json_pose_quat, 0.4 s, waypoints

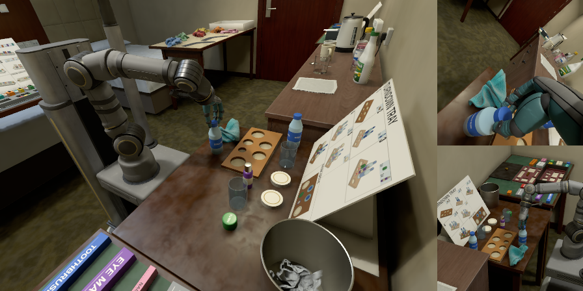R 335 154 130, 0 0 -100, 7 100 0, 23, tips 12 15 105, 18 49 107, 3 50 106. Base. Camera 687 -379 481, -44 69 -58, 86 50 -7
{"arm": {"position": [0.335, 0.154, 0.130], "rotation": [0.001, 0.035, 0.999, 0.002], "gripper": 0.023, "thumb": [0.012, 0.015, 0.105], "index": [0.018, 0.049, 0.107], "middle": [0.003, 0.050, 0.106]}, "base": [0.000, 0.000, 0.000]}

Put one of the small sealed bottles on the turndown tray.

{"arm": {"gripper": 0.006, "thumb": [0.013, 0.030, 0.102], "index": [0.017, 0.039, 0.102], "middle": [0.004, 0.047, 0.104]}}
